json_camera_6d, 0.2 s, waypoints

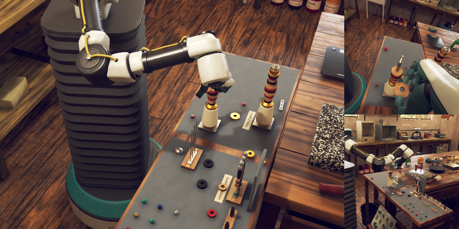R 101 -73 1277, -29 52 80, 62 -54 57, 15, tips 17 25 106, 17 66 108, 6 44 67, -10 42 59, -21 40 54. Base. Camera 1895, 1 -74 -67
{"arm": {"position": [0.101, -0.073, 1.277], "rotation": [-0.733, -0.659, 0.170, 0.617, -0.539, 0.573], "gripper": 0.015, "thumb": [0.017, 0.025, 0.106], "index": [0.017, 0.066, 0.108], "middle": [0.006, 0.044, 0.067], "ring": [-0.010, 0.042, 0.059], "little": [-0.021, 0.040, 0.054]}, "base": [0.000, 0.000, 0.000]}

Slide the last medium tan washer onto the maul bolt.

{"arm": {"position": [0.134, -0.117, 1.295], "rotation": [-0.752, -0.634, 0.182, 0.600, -0.542, 0.589], "gripper": 0.012, "thumb": [0.017, 0.027, 0.105], "index": [0.018, 0.063, 0.107], "middle": [0.006, 0.044, 0.067], "ring": [-0.010, 0.042, 0.060], "little": [-0.021, 0.040, 0.054]}, "base": [0.000, 0.000, 0.000]}
